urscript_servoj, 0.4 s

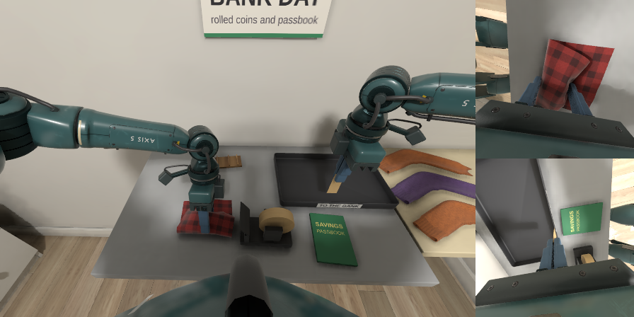R joints 109 51 -111 110 -81 81 -34, 432 -223 917, 0 -1 -100, -100 0 0, 1. L joints 91 27 -111 100 -75 75 -23, 372 90 806, -30 -1 -95, 95 -2 -30, 52. Torso joints 335. Base. Camera 112 3 1268, 72 3 -69, 4 -100 0
servoj([1.8982, 0.8866, -1.9329, 1.9171, -1.4115, 1.4109, -0.5900]) # right
rq_move(252) # right
servoj([1.5936, 0.4747, -1.9400, 1.7495, -1.3141, 1.3090, -0.3999]) # left
rq_move(133) # left
set_torso([0.335])
set_base([0.000, 0.000, 0.0000])

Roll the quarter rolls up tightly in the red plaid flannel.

servoj([1.8981, 0.8869, -1.9329, 1.9169, -1.4113, 1.4109, -0.5920]) # right
rq_move(255) # right
servoj([1.5585, 0.4243, -1.9116, 1.5727, -1.2052, 1.4056, -0.5278]) # left
rq_move(151) # left
